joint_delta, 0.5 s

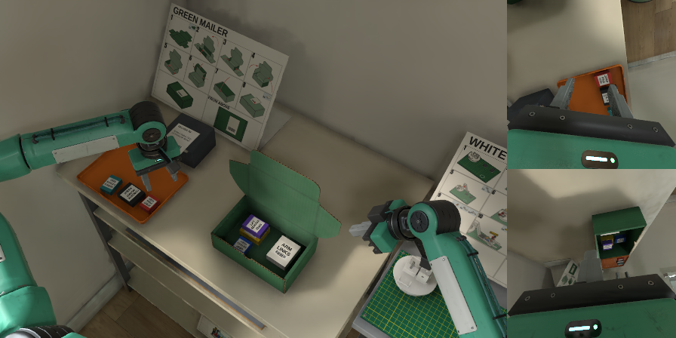R joints 84 30 -71 84 107 -75 -39, 665 -37 971, -1 63 -78, -100 0 0, 0. L joints 119 69 -115 105 99 -90 97, 534 434 927, -1 1 -100, -89 45 1, 58. Torso joints 508. Base. Camera 81 -187 1896, 50 37 -78, 59 -81 0

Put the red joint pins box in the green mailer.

R500500500500500500500500 L462563489504456527721500 B500500500
